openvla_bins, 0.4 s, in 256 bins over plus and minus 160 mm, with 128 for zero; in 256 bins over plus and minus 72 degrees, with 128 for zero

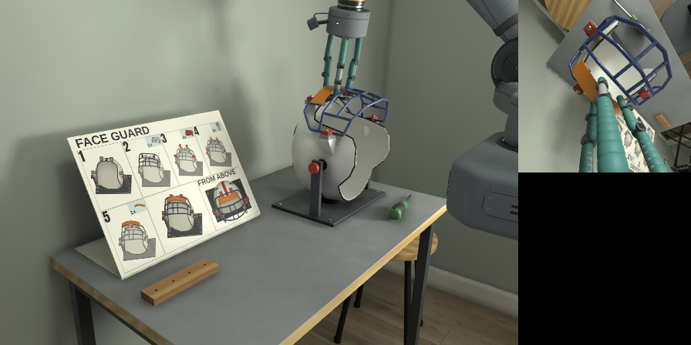R 207 -226 1154, -7 88 47, 75 36 -55, 51. Camera 472, 0 -95 -31

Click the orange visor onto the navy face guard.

128 133 130 128 128 128 84
